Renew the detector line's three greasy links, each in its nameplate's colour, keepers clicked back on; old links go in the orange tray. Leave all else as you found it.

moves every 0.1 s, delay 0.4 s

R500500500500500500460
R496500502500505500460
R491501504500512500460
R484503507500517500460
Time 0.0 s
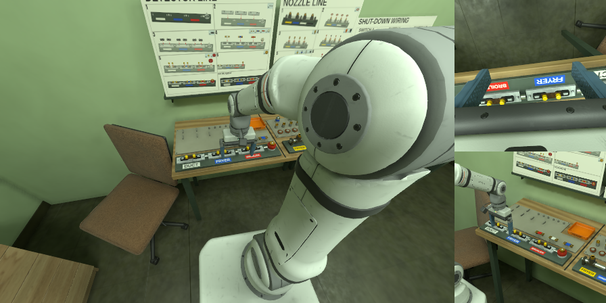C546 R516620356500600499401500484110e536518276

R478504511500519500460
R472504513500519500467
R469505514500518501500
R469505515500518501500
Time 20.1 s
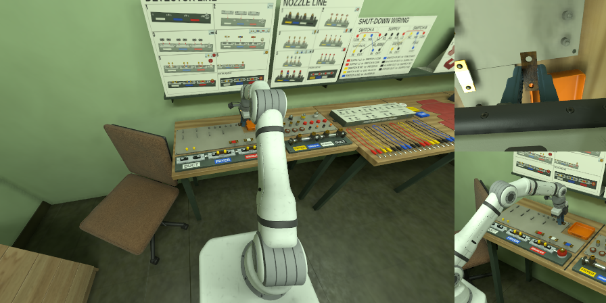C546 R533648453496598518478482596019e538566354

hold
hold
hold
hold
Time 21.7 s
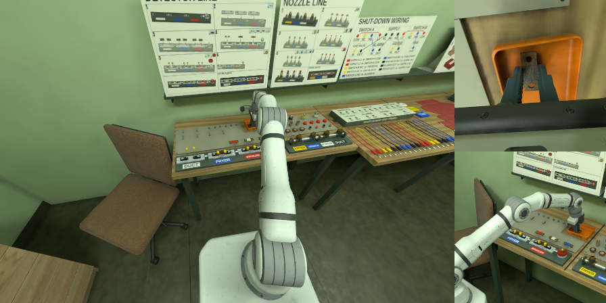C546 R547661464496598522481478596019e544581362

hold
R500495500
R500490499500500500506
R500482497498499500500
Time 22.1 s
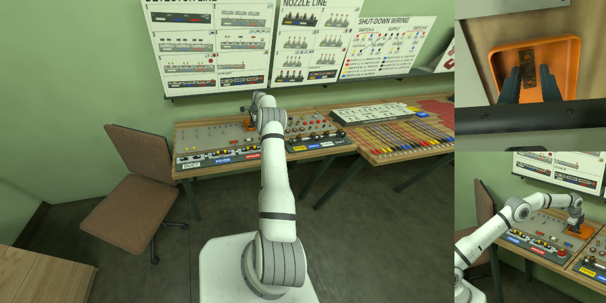C546 R547662464496598522482478596025e543581362

R499478492495499499500
R496479479494500499500
R491483464494500499500
R489489452494499499500
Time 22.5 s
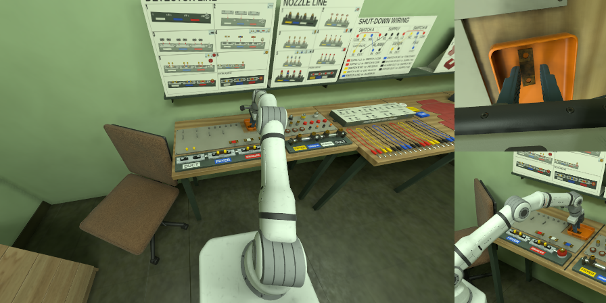C546 R547658464496598521481479596031e543579361

R488496447494499499500
R487500445494500499500
R487500446493500499500
R489502455493500499500
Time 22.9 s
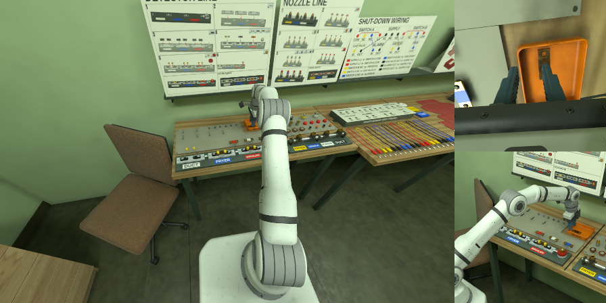C546 R544651451497599512480487597031e541565354

R493505468494500499500
R497505483496499499500
hold
R500500500499500500500
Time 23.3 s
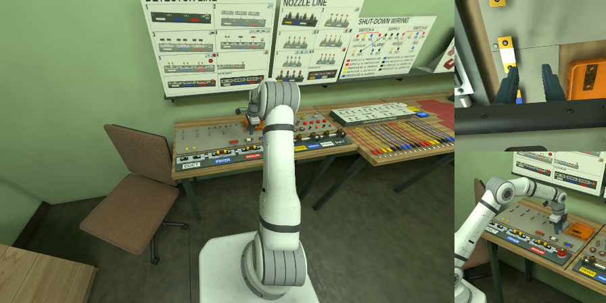C546 R539651429499600504480496598031e539551343

hold
R500501500
R500508501
R499516501
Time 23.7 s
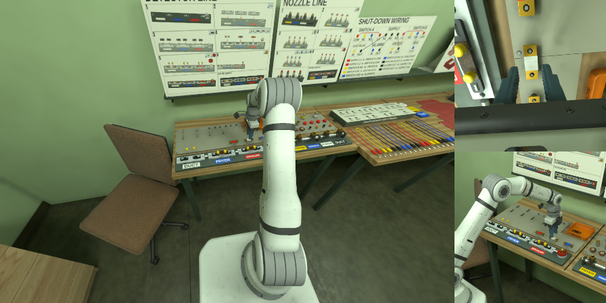C546 R538652424500600500479500598031e538549342

R499517501
R500512500
R500507500
R500505500
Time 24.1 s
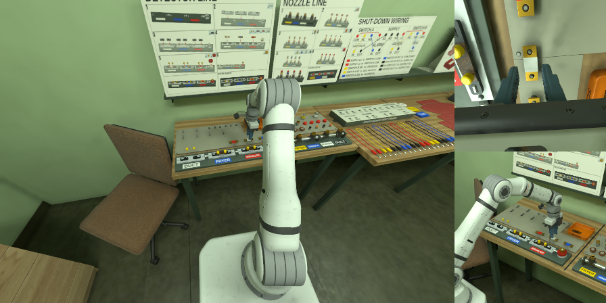C546 R538656425500600500479500598031e538551343

R500503500
hold
R500500500500500500469
R500500500
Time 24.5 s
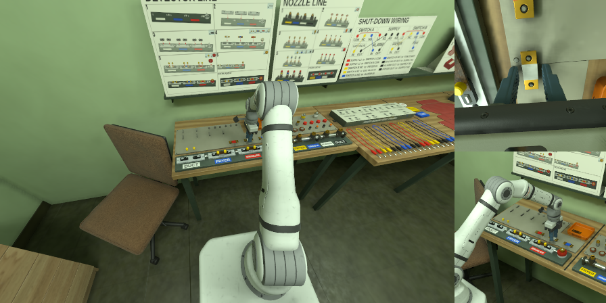C546 R538660425500600500479500598031e538553345

hold
hold
hold
hold
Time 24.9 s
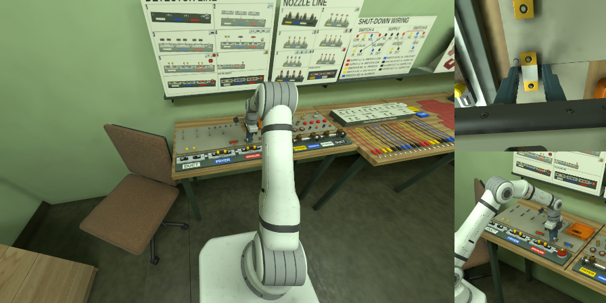C546 R538660425500600500479500598022e538553345

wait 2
R500495499
R499489499
R494483496
R486479493500501500500
R471480486
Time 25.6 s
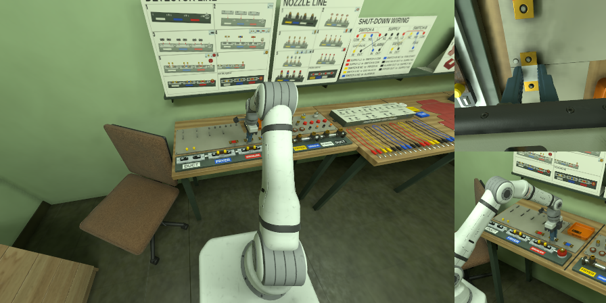C546 R538659425500600500479500598019e538552345

R459484480
R452491477
R451496477
R450499476
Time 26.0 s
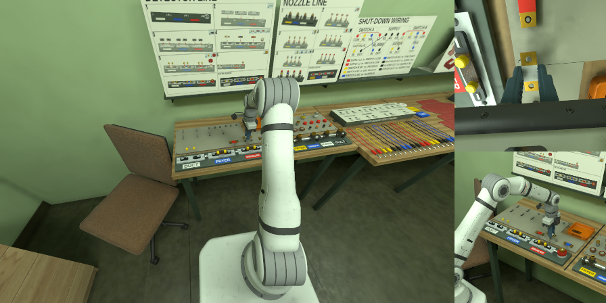C546 R531652421500600500480500598019e535547340

R449499476
R450499476
R450500476
R450500476
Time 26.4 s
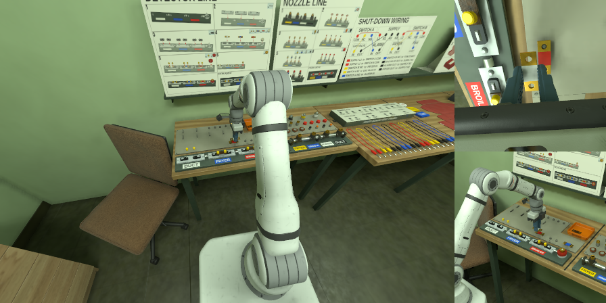C546 R511649411500600500480500598019e525542333

R450499475
R450499475
R450500476
R450500476
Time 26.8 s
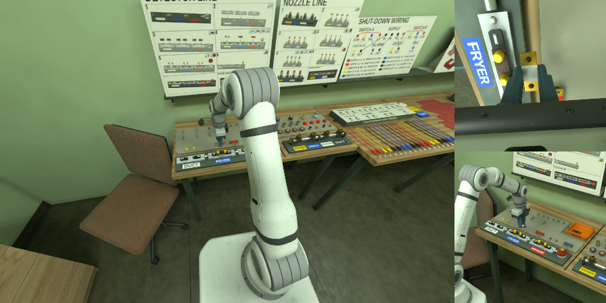C546 R489649401501600500480500598019e516540328

R452500477499501501500
R461503481
R473507487
R486506493
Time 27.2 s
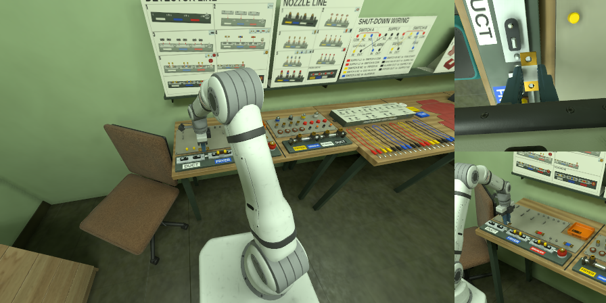C546 R468649390501600500480500598019e507539323

hold
R500499500
hold
hold
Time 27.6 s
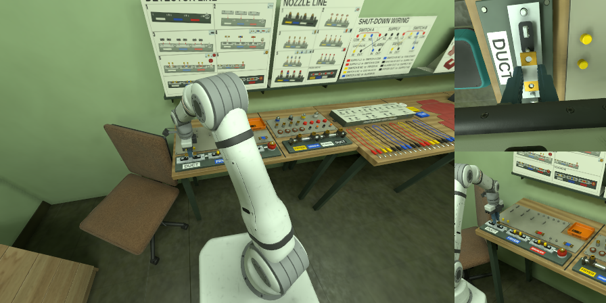C546 R456651384500600499481501598019e501541321

hold
R500505500
R500511500
R500512500
R500509500
R500505500501500500500
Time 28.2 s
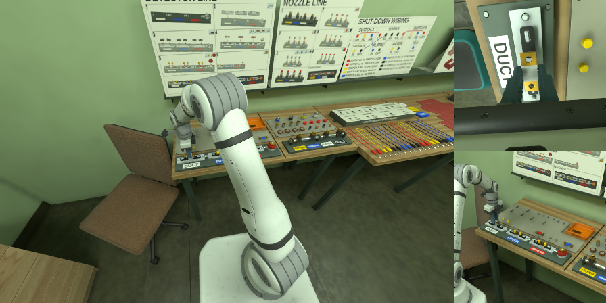C546 R456651384500600500481500598019e501541321

R500503500501500500510
R500502500500500500508
R500501500
hold
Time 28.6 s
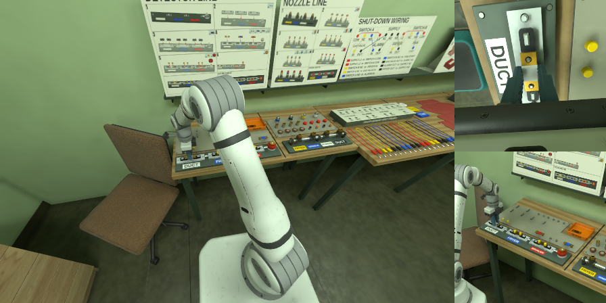C546 R456656384500600500481500598019e499543323

hold
hold
R500494500
R500489501
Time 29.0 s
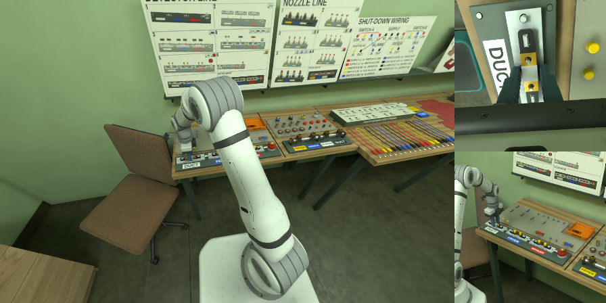C546 R456657384500600500481500598027e499543323

R501485510500499500497
R501485522
R502492538
R502501548
R502512543500499500500
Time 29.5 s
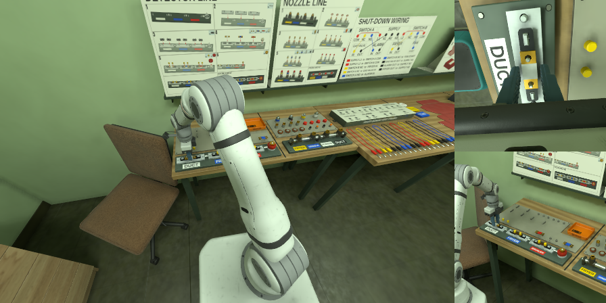C546 R456653385500600500481500598027e500542323

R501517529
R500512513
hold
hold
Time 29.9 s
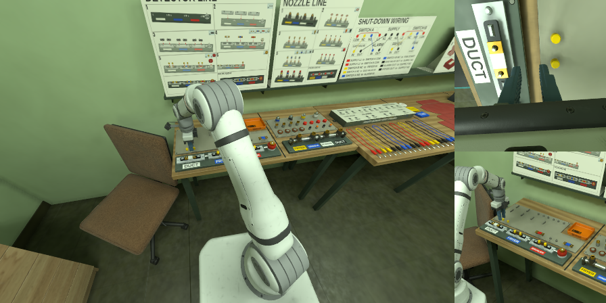C546 R456652401500600499480501598024e499551332

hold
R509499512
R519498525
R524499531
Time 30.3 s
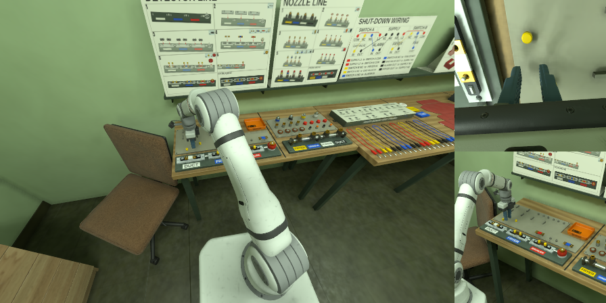C546 R456656407500600500479500598024e498554335

R521501528
R513501517
R506501507
hold
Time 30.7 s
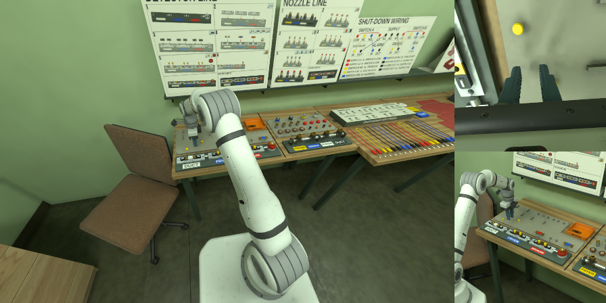C546 R461655414500600500479500598024e501558340

hold
R500505501
R501510502
R501512502
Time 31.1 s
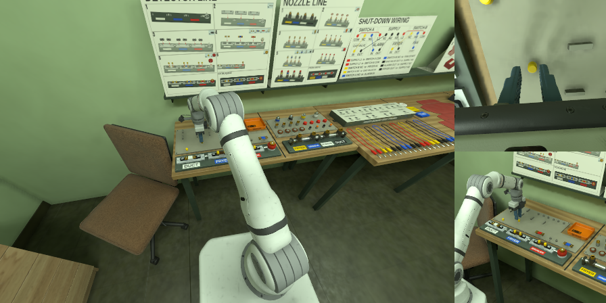C546 R466656420500600500479500598024e503560343

R501509501
R500506500
R500504500
hold
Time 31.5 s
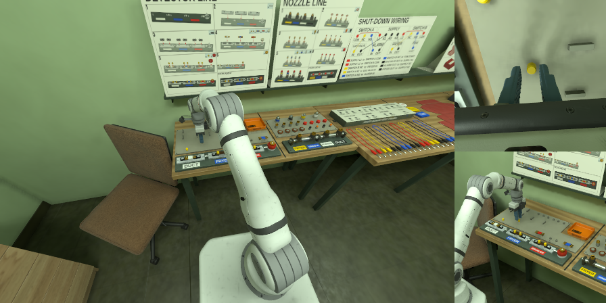C546 R466659420500600500479500598024e502562344

hold
R500500500501500500476
hold
R500500500500500500500
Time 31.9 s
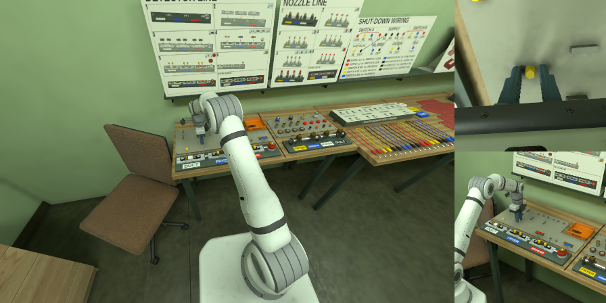C546 R466661421500600500479500598024e502563344

hold
hold
hold
R500495499
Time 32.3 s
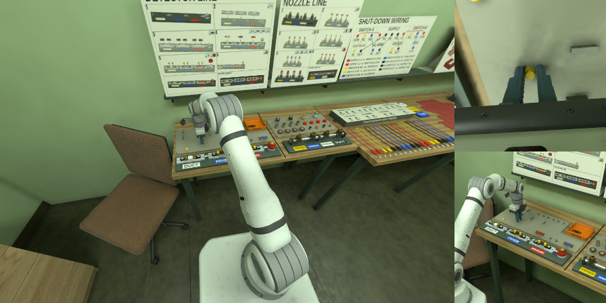C546 R466661421500600500479500598013e502562344

R500491499
R499485496
R498481491
R497478479
R495478468
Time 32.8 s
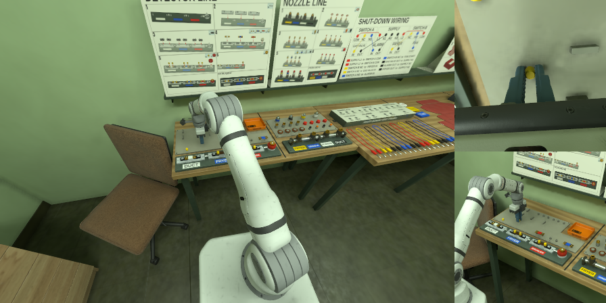C546 R466660421500600500479500598013e502562344

R493481459
R492487454
R492493452
R492496454
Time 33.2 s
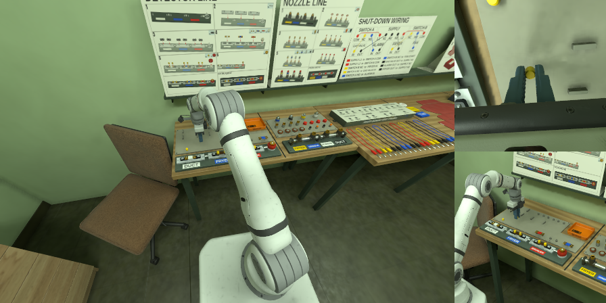C546 R465652414500600500479499598013e503553337

R494498462
R496500472
R498500485
R499500495
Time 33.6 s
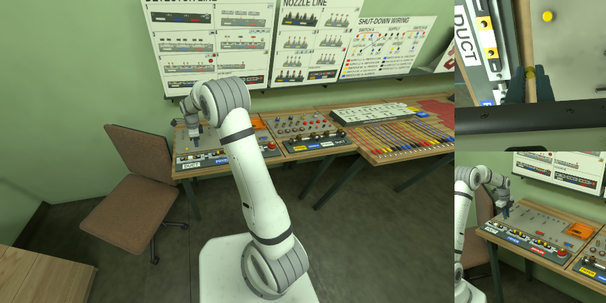C546 R462647395500600501479499598013e504541324

hold
hold
R500506500
R500513500
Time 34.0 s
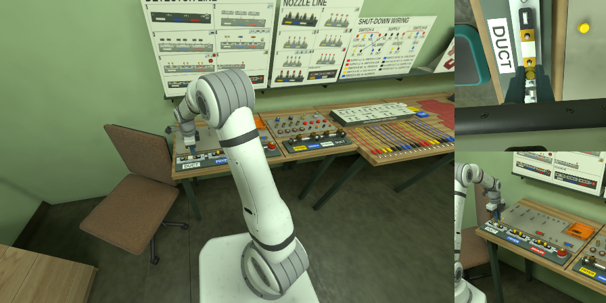C546 R461647385500600500479500598013e504538319

R500514501
R500510500
R500508500
R500508500
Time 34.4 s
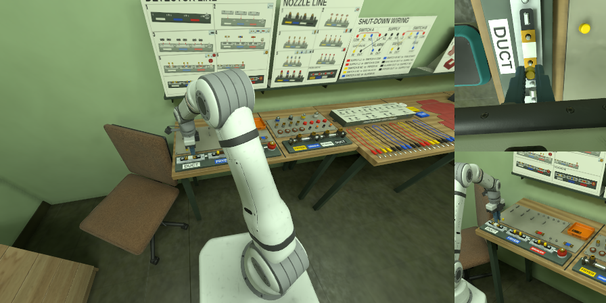C546 R460649385500600500479500598013e503539321

R500509500
R500508500
R500509500
R500508500
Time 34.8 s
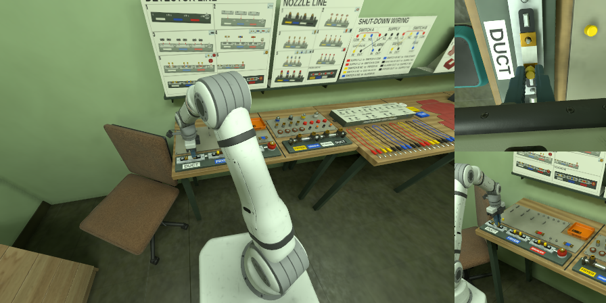C546 R460654385500600500479500598013e502541322

R500502500
R500497500
R500496500
hold
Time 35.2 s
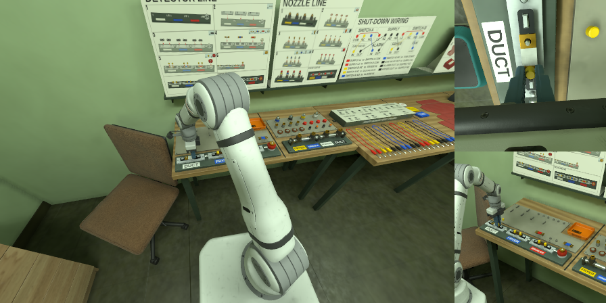C546 R460654386500600501479499598013e502541323

hold
hold
R500501500
R500503500500500500510
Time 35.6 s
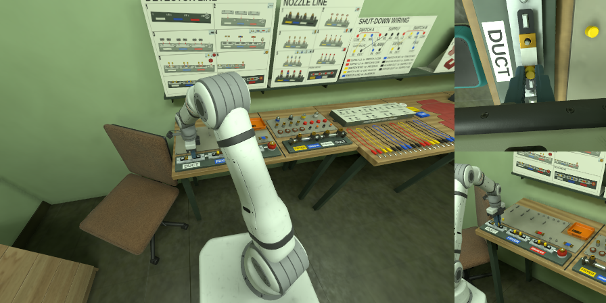C546 R460653385500600500479500598013e503541322

R500503500
hold
hold
hold
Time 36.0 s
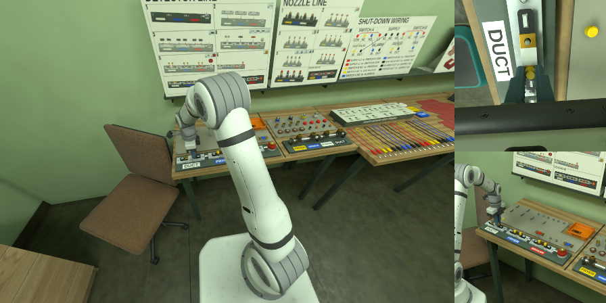C546 R460654385500600500479500598013e502541322

hold
R500496500
R500492500
R497489503
R493489509
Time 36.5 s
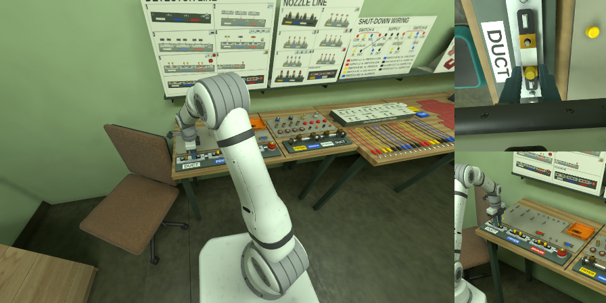C546 R460654385500600500479500598023e502541322

R486494520
R479499529
R475504534
R475507534
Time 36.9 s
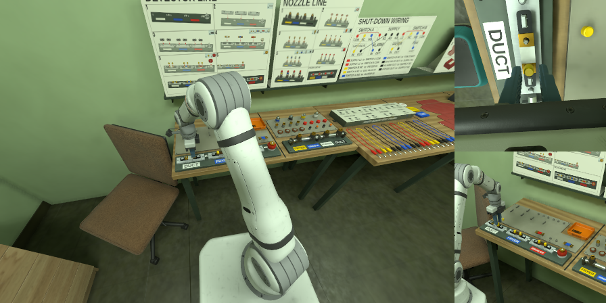C546 R459651387500600500479500598023e502541322

R481512526
R488515516
R495510506
hold
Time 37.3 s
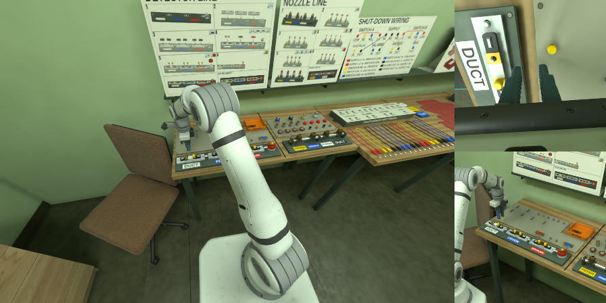C546 R449651400500600500479500598023e496551331

hold
hold
hold
R500506500
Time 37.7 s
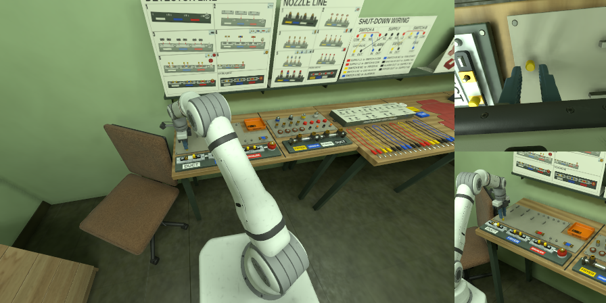C546 R446656405500600500479500598023e493557335

R500511500
R499512500
R500509500
R500506500
R500503500
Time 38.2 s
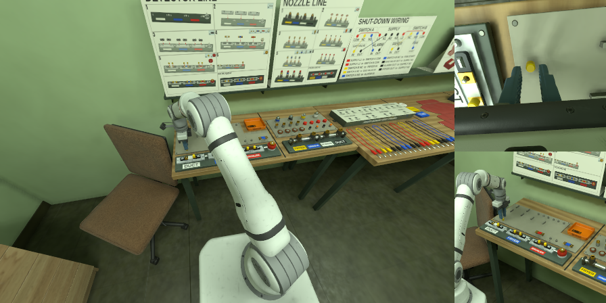C546 R446658405500600500479500598023e493558335

R500501500
R500500500500500500477
hold
hold
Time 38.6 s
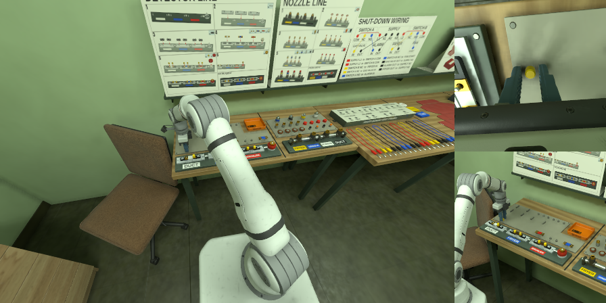C546 R446661405500600500479500598023e492559336

hold
hold
hold
hold
hold
